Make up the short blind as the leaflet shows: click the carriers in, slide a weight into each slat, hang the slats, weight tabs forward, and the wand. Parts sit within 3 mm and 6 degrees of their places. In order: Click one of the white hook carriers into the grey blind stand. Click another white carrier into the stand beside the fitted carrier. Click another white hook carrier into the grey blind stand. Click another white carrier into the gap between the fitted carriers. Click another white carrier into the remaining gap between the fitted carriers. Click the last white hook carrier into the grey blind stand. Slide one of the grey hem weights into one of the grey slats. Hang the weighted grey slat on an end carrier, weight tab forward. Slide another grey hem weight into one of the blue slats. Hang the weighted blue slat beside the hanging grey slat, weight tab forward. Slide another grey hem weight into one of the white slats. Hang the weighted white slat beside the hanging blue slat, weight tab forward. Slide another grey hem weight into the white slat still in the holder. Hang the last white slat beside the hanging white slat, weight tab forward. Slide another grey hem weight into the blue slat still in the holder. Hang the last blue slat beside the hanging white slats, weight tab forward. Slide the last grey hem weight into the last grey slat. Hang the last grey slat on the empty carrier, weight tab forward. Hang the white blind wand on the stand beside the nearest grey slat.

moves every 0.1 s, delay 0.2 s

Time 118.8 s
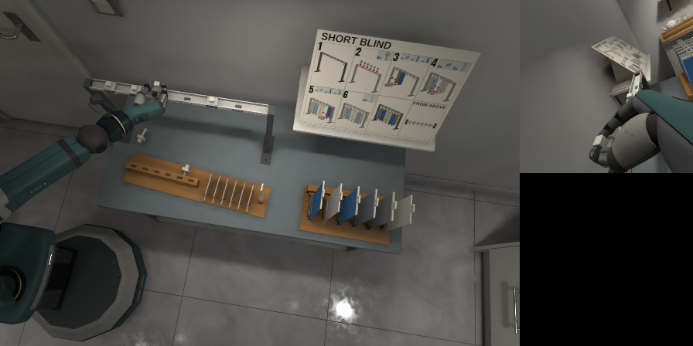C575 R430731375512528595599506486005t515531624i516558625m507544568e332708266

R500499500
Rm500500501
hold
hold
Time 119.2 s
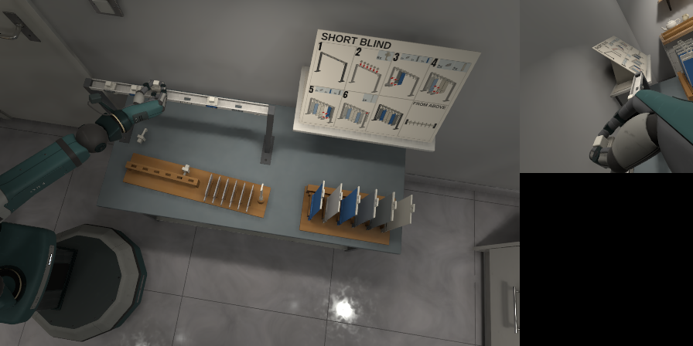C575 R430730375512528595599506486006t515531624i516558625m507544566e332708266

R500501499501500499500
R500502499501500498500
R500503500501500498500
R500503500
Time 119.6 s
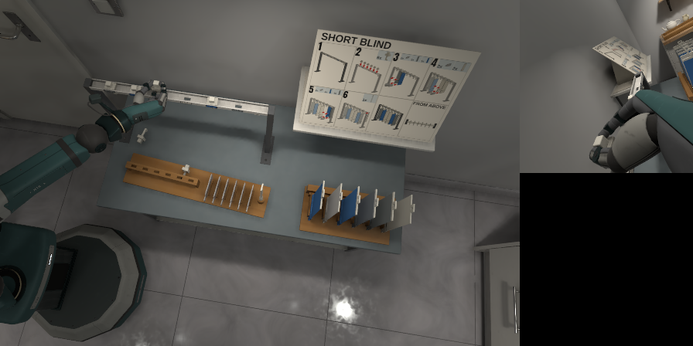C575 R430730375512528595599505486006t515531624i516558625m507544567e332708266

R500504500
R500503500
R500502500
hold
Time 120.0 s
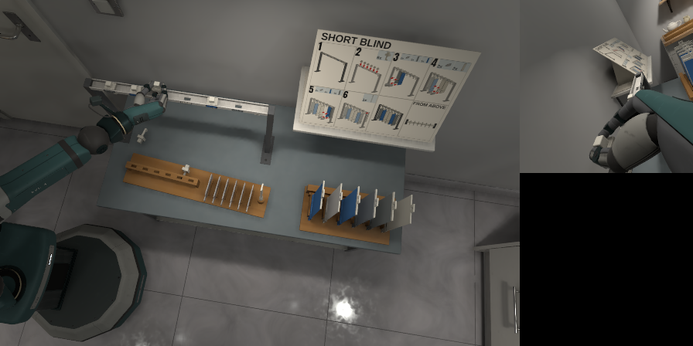C575 R430731375512527596599504486006t515531624i516558625m507544567e332708266

hold
R499504499
R499508498501500499500
R500509498
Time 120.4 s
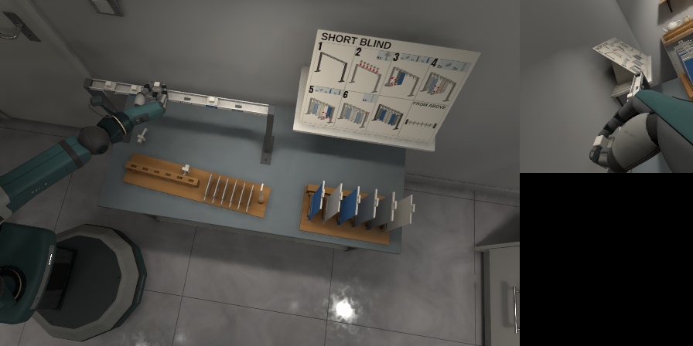C575 R429732375512527596599504486006t515531624i516558625m507544567e332708266

R501509498
R500507498499500500500
R500505498498500500500
R500501499
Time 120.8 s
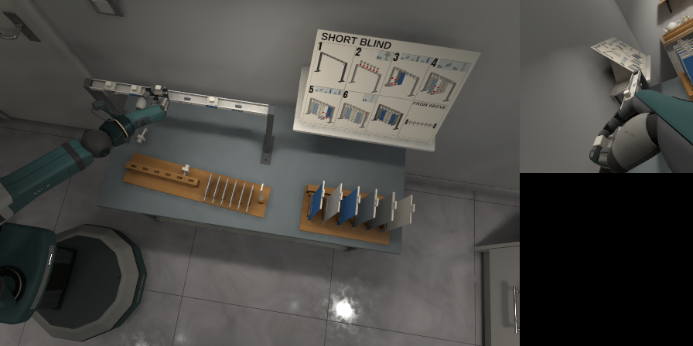C575 R430736374513526596599503486006t515531624i516558625m507544567e332708266

R500499500t500503500m500500501
Rt500501500i500499500m500500501
Rt500499500i500501500m500500499
R500499499t500497500i500503500m500500499
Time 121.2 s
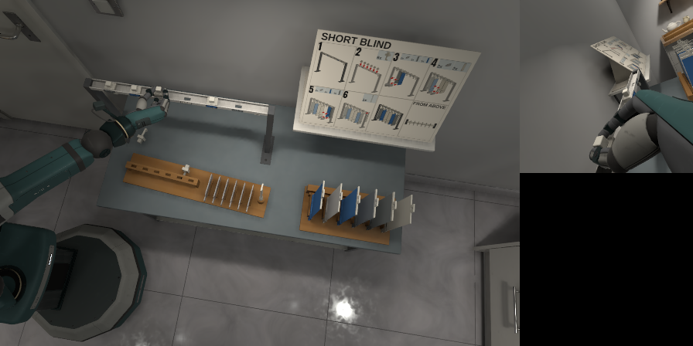C575 R430736374512528595599503486006t515530624i516558625m507544568e332708266

Rt500497500i500503500
hold
Rt501500500i499504500m500500502
Rt500501500m500499504
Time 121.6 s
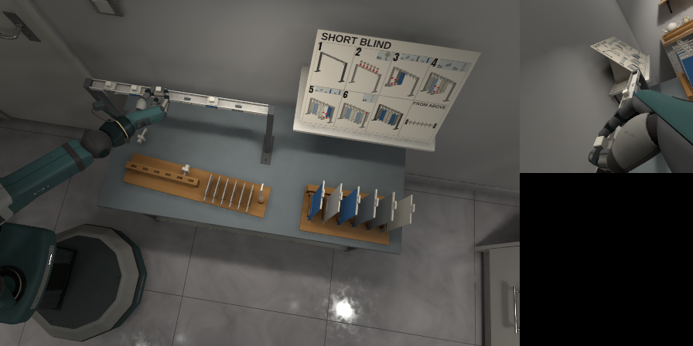C575 R430736373512528595599503486010t515527624i516562625m507544567e332708266

R500500500i499503500
Ri500502500m499499504
R500499500m499500502
R500494499m500500502
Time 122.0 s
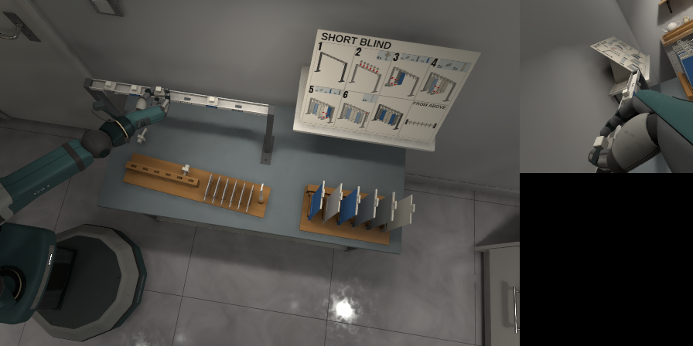C575 R430736374512528595599503486011t515528624i515565625m507543571e332708266

R499490498t500499500m500501502
R499489498501500501500
R499490499
hold
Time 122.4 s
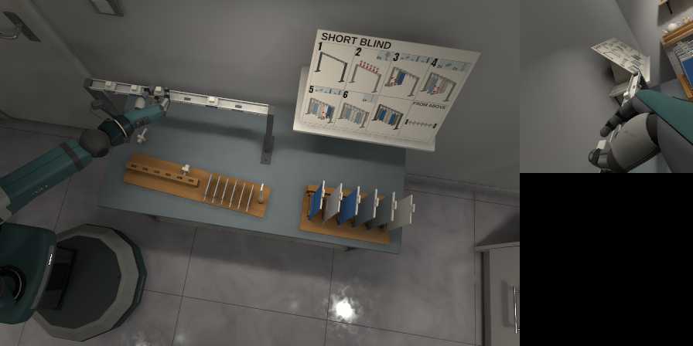C575 R429733373513527595599503486012t515528624i515566625m506544574e331708265

R500498499500500500500
hold
hold
Rt500505500i500496500
hold
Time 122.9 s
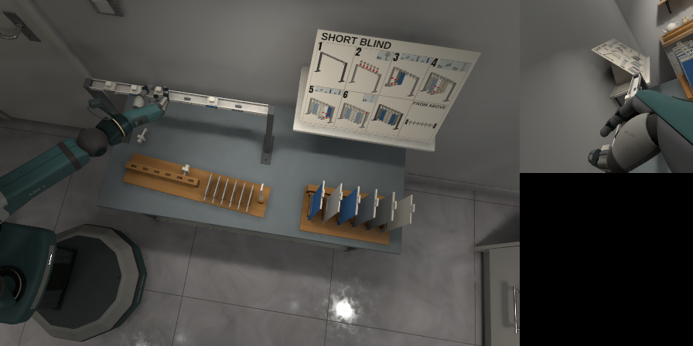C575 R429731373513527595599504486013t515527624i515566625m506544574e331707265

Rt500505500i500496500
Rt500505500i500495500
R500500500t500504500
Rt500504500i500495500
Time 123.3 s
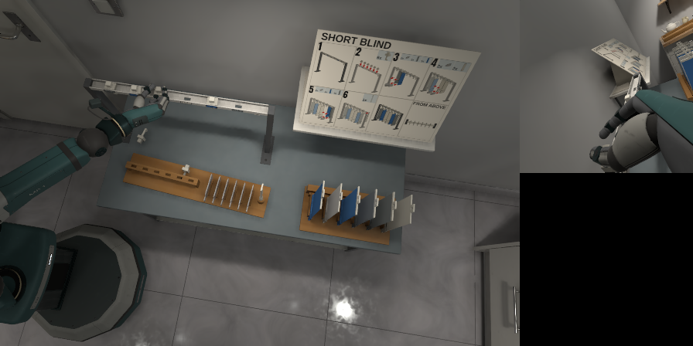C575 R429732373513527595599504486006t515532624i515562625m506544574e331707265

Rt500504500i500495500
Rt500505500i500495500
Rt500505500i501495500
Rt500505500i501495500
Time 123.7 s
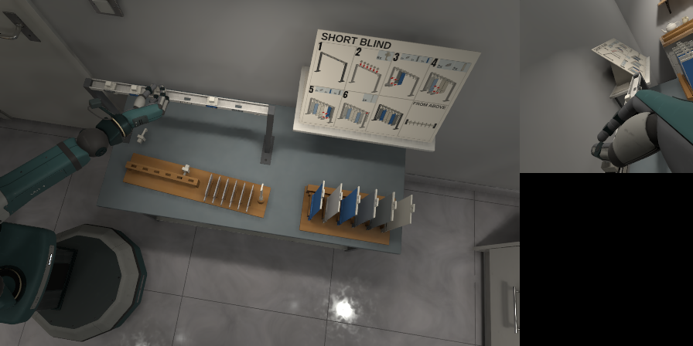C575 R429732373513527595599504486000t515538625i516555626m506544574e331707265

R500501500t501503499i501496499
R500504500t501509497i502490497m500500498
R500508500i501491497m500500497
R500511500t500505499i500498499m500500497
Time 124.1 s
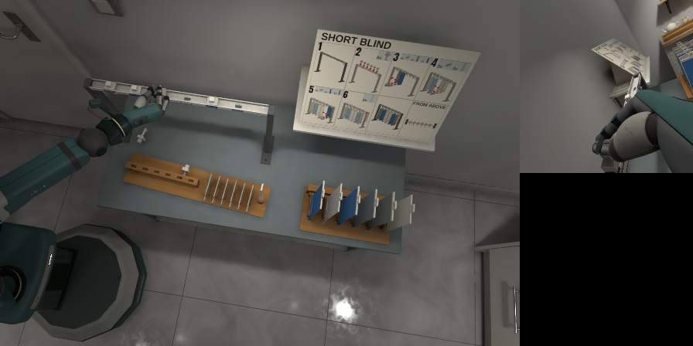C575 R429732373513527595599504486000t515540625i517551625m506544574e331707265

R500514500t499506499i500497499m500500497
R501518500t499509498i501493498
R501521500t499515495i502487495m500500498
R501521500t499515494i502486494m500500497
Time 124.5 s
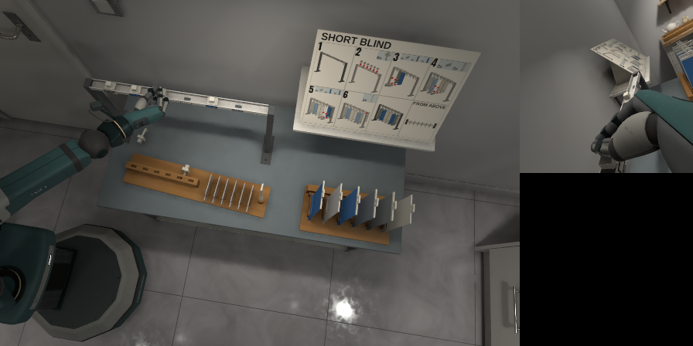C575 R429734373513526596599503486000t517541625i517551626m506544570e332708265

R501519500t498512496i501490497m500500497
R501519501t498515494i501486494m500500497
R501516501t498517493i501483493m500500497
R501505501
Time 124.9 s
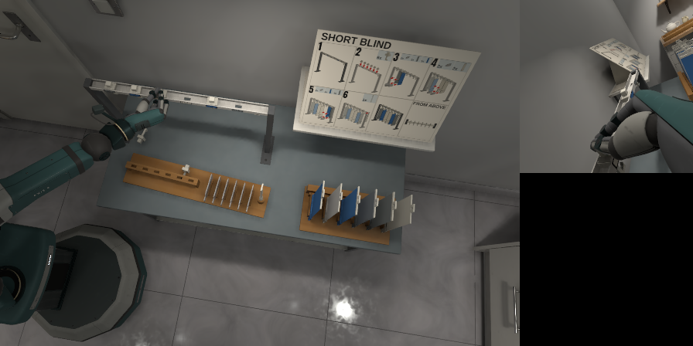C575 R429737373513524596599502486000t519542625i519552626m506544567e332708266

R502493502m500501498
R502482502t496515494i499485494
R500478500i499486494
R499485499t500513495
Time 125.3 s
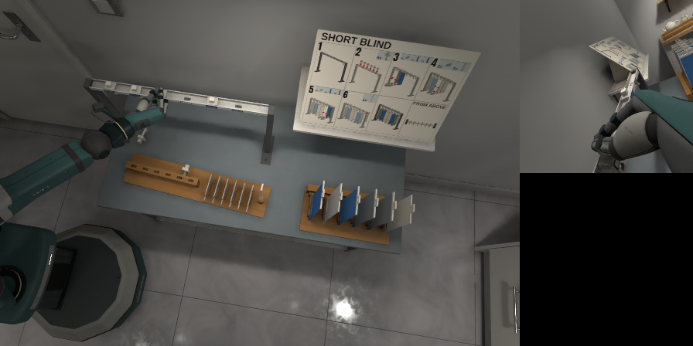C575 R430734373513527596599504486000t516542625i518552626m506545564e332708265

Rt500503499i501498499m500499502
Rt500503499i500500501m500499505
Rt501518493i503483493m500499503
R499500499499500500500m500500499
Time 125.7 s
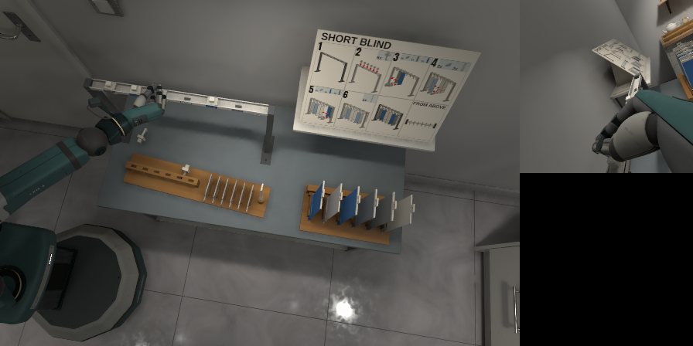C575 R429731373513527595599504486000t515541625i517553626m506544566e331707265

R494503498494498500500t501508497i501492497
R486505497488496499500t500501500i499502501m500500499
R478508495481493497500t500501499m500499504
R474511494475491497500t501505498i501496498
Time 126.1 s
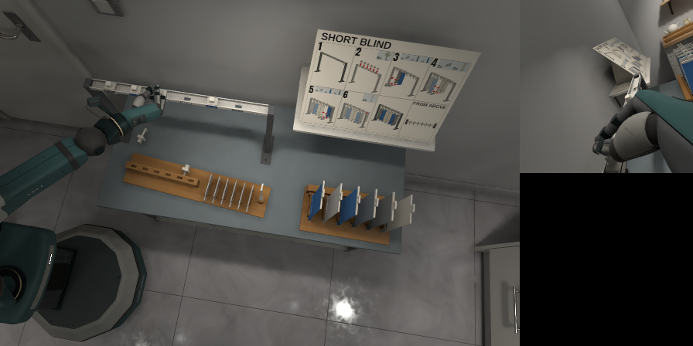C575 R427732372510535593599502488000t515541625i517552626m506544565e330706264

R474517492471488496500i501495498
R476523490470486495500m500501500
R485532488471485495500t500504499
R495538486473485495500
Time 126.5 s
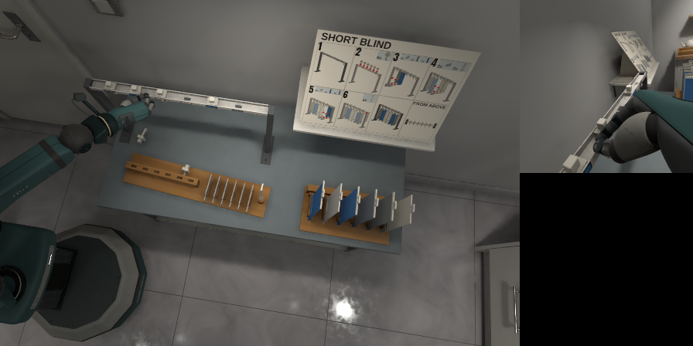C575 R417739368501564576600494503000t515542624i517552626m506543569e327704262

R503544485476486495500
R508546484479486495500
R510547484480486495500i500496499
R511549483480486495500
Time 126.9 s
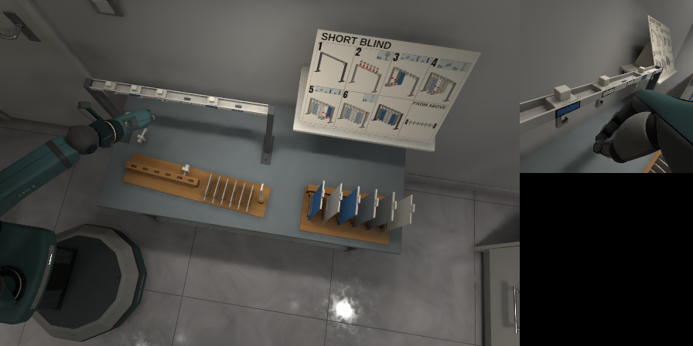C575 R415757361495588547596491527000t514541624i517552626m506544568e328705263

R511548483481485496500
R511548483482485497500
R511549482482484497500t501503498
R512549482483484498500
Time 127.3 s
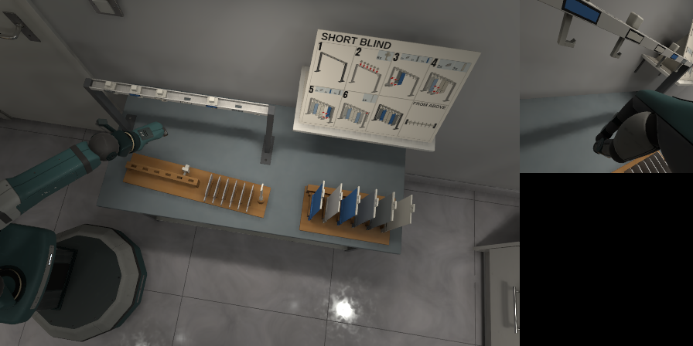C575 R420781352495599515586497552000t514542624i517553626m506544568e337711268

R511547483485485498500i501496499
R511544484486485499500i501497499
R510537485489487499500
R508531488491490499500
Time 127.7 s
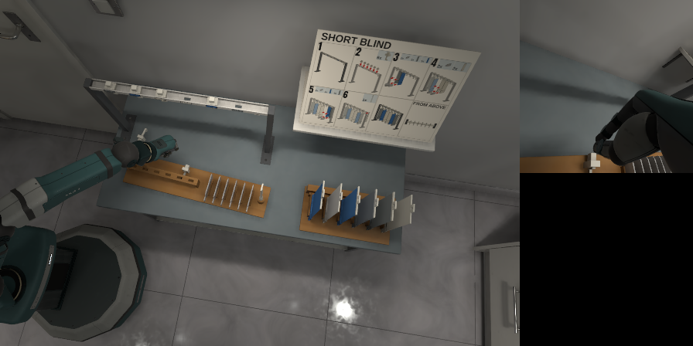C575 R425801344497600490571509569000t515541623i518552626m506544568e345719272

R505522491494493500500
R504515494496495500500
R502507496
R501502498
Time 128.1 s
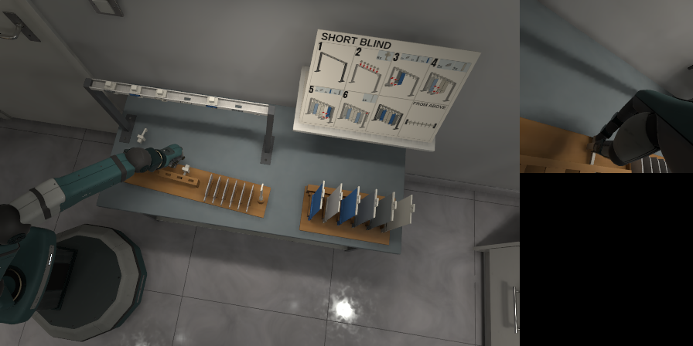C575 R428812340499598480563516576000t515541623i518552626m506544568e349724274

hold
R500500500500500500500t500503499
R500501500
R500507500
R500514500
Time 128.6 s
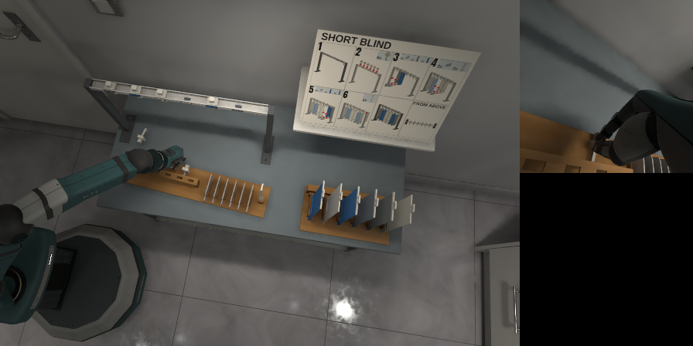C575 R428812339500598480562516577000t515541623i518552626m506544568e349724274

R500517500
R501515500
R505509498500501500500
R510503496
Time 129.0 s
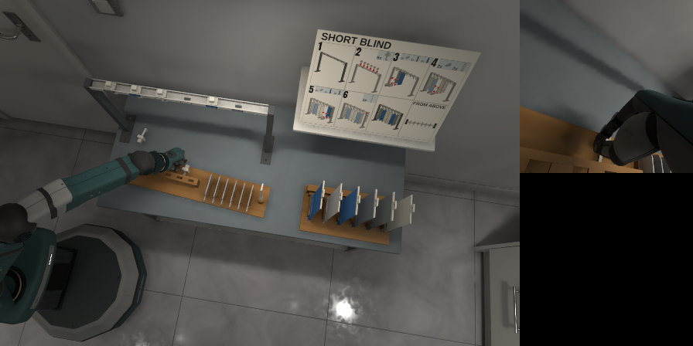C575 R428818339500598480562516577000t515541623i518552626m506544568e350726275

R512500495500502500500
R512500495
R512500495500502500500
R510499495
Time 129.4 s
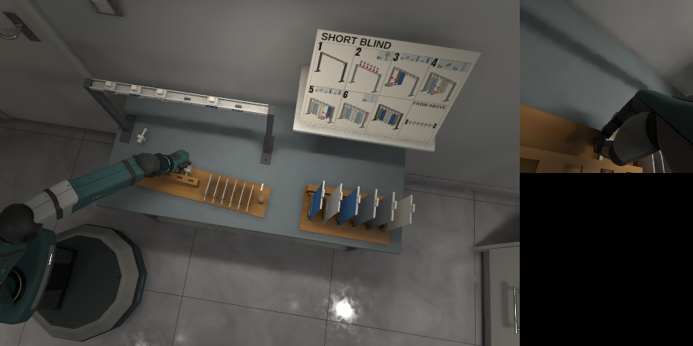C575 R433820338499598480564516575000t514541623i518552626m506544568e353729275

R506491497
R501483500
R499481501
R498485500
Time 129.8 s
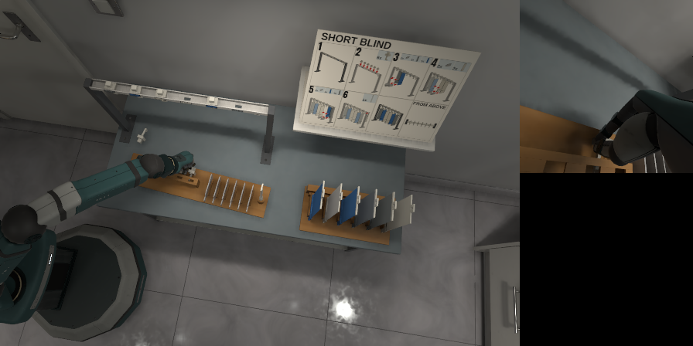C575 R436816337499598480565516574000t514541623i518552626m506544568e354729274

R499492500
Ri500498499
R500500500
hold
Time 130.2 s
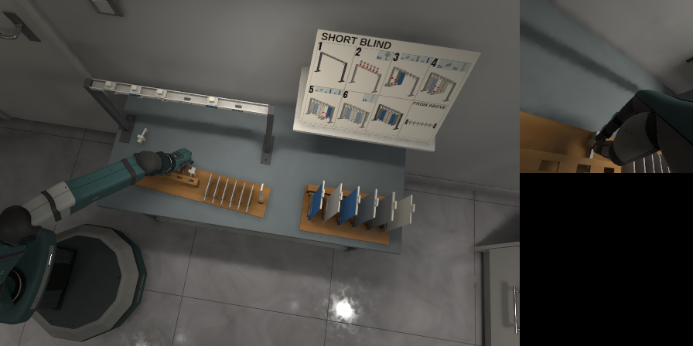C575 R435812337499598480565516574000t514541623i518552626m506544568e353727273

hold
hold
R508500499500501500500
R517500498500502500500
R522501497500502500500
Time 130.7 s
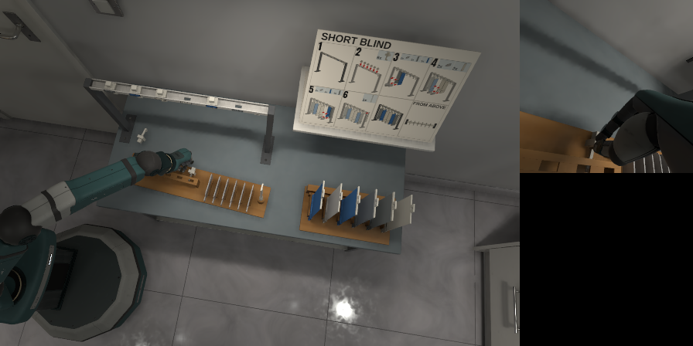C575 R435812337499598480565516574000t514541623i517553626m506544568e353727273

R522500497500502499500
R519500497501502499500
R514500498501502500500
R507500499500501500500
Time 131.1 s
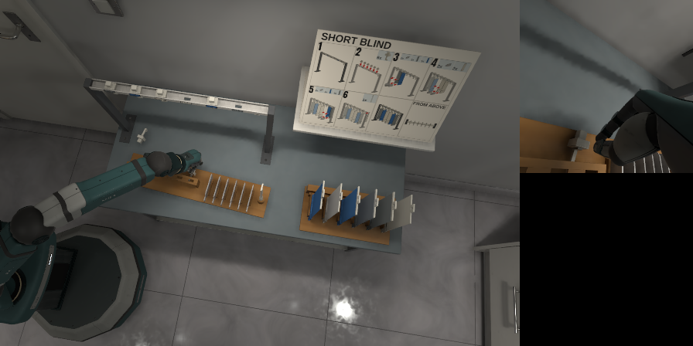C575 R444812336499598480567516572000t514541623i517553626m506544568e357733274

hold
hold
hold
R501507500
R501515500
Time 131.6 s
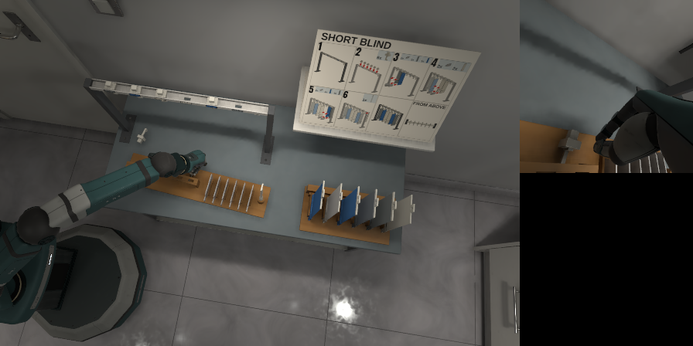C575 R447812336498598480568516571000t514541623i517553626m506544568e359736274

R500518500
R499515500
R495509502500499500500
R490504504
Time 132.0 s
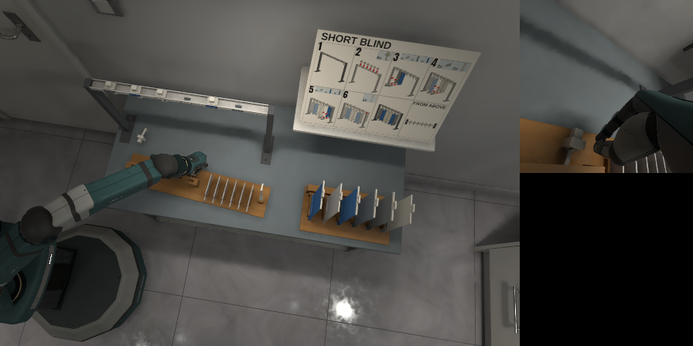C575 R447817336498598480568516571000t514541623i517553626m506544568e360738275

R487500505500498500500
R487499505i501497499
R488499505500498500500
R490498504
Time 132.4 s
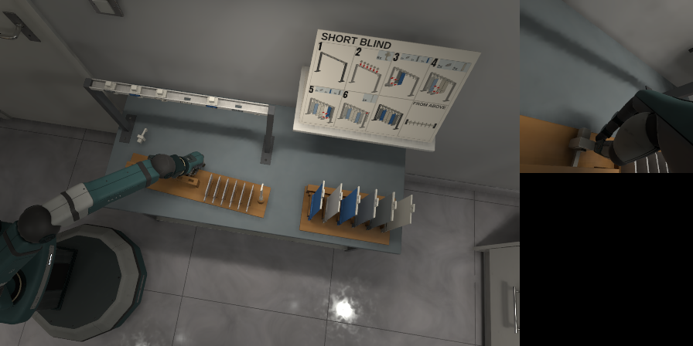C575 R443820337499598480567516573000t514541623i518553626m506544568e358736276

R494491502i500497499
R499484500
R501483500
R501486500
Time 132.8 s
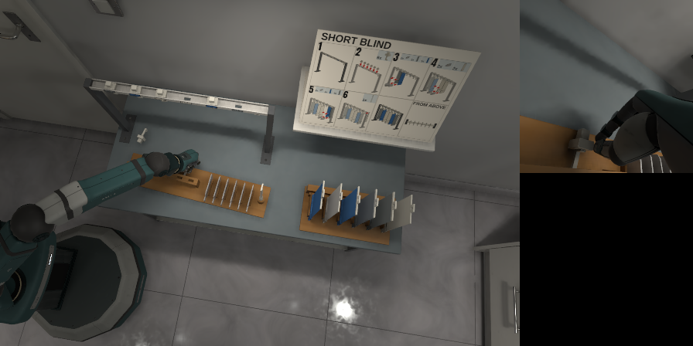C575 R440817338499598480566516574000t514541623i518552625m506544568e356733275

R501491500
hold
hold
hold
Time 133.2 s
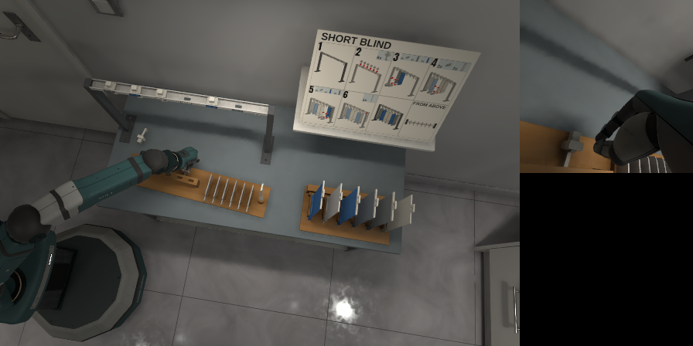C575 R440812338499598480566516574000t514541623i518552625m506544568e356732275

R492500500498497501500
R483500501497494501500
R478499502496492501500
R477499501495491502500
